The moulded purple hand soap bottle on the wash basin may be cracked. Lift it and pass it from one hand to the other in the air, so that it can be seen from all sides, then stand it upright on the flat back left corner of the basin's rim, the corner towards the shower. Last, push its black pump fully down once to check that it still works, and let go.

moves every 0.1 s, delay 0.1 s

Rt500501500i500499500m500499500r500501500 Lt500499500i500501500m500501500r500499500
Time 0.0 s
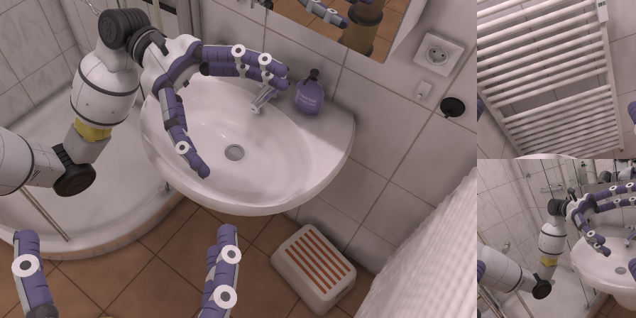C557 R473620293480507598594529517202t529383735i529616735m471616735r471384735e483722164 L505650372574507433434531431202t529617735i529383734m471383734r471617734e386743399

R502501505500500502500t500512500i500488500m500488500r500512500 L500501499499499499500t500488500i500512500m500512500r500488500
R506501513501500504500 L500503496497498499500i500512500m500512500r500488500
R511502525501499507500t500510499i500489499m500489499r500511499 L500507494495496498500t500490500i500511500m500511500r500489500
R516504536501499510500t500506499i500490499m500490499r500510499 L500510493494495497500t500494500i500511500m500511500r500489500
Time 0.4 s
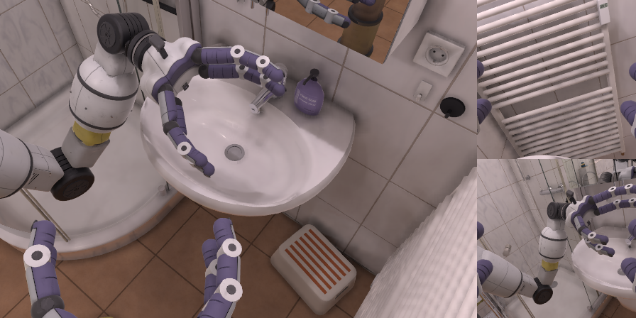C557 R475620297479506598593533518185t529395735i529605735m471605735r471395735e482723166 L505651371575504434436530429185t529605735i529395735m471395735r471605735e385744396

R520505544500500511500t500505500i500489500m500489500r500511500e499504534 L499511495494494497500t500495500i500511500m500511500r500489500
R521505547498501510500t500506500i500488500m500488500r500512500e505497535 L497512496496494499500t500494500i500511500m500511500r500489500
R522504546495503508500t500508500i500488500m500488500r500513500e514486531 L496511498498494501500t500493500i500511500m500511500r500489500
R524504545492504506500t500508500i500488500m500488500r500512500e521477529 L495510499499495502500t500492500i500511500m500511500r500489500
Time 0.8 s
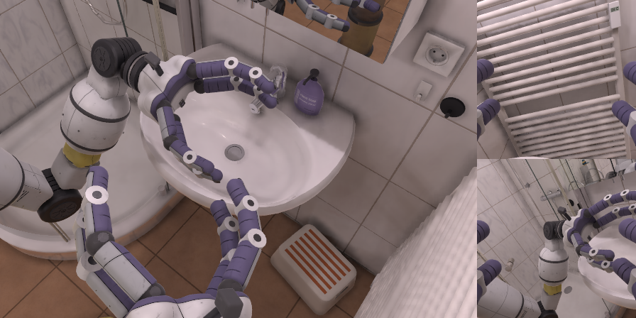C557 R483622316477505597586547519163t529403734i529591735m471591735r471409735e483723179 L505655369581498441444527422165t529598735i529408735m471408735r471592735e378751382

R526504546490505504500t500508500i500488500m500488500r500512500e524472529 L494511499500496503500t500492500i500511500m500511500r500489500
R526504546490506503500t500508500i500488500m500488500r500512500e523470528 L494512501501497504500t500492500i500511500m500511500r500489500
R525504545490508502500t500509500i500488500m500488500r500512500e521470527 L493511502501497504500t500491500i500512500m500512500r500489500
R524506544491509501500t500510500i500488500m500488500r500512500e517472527 L493511503500497505500t500491500i500512500m500512500r500488500
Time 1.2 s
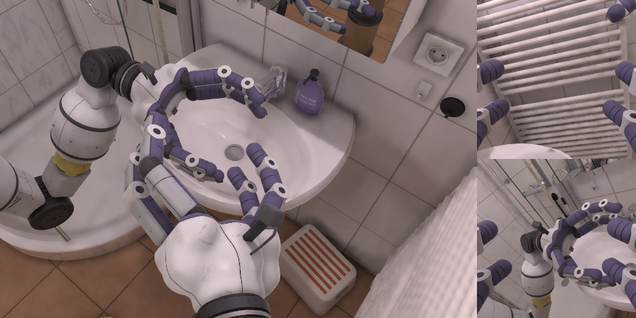C557 R493625336481517597584554507137t529414734i529576734m471576734r471424734e492712192 L503660369584501446448525418140t529587735i529422735m471422735r471578735e372754378

R524507544492509499500t500510500i500488500m500488500r500512500e513475527 L494512503499497505500t500491500i500512500m500512500r500488500
R525508544493510498500t500510500i500488500m500488500r500512500e510478527 L494511502499497505500t500491500i500512500m500512500r500488500
R525510543494511498500t500510500i500488500m500488500r500512500e506481526 L494512502499497505500t500490500i500512500m500512500r500488500
R524512544496511497500t500510500i500488500m500488500r500512500e502486526 L493512503499498505500t500490500i500512500m500512500r500488500
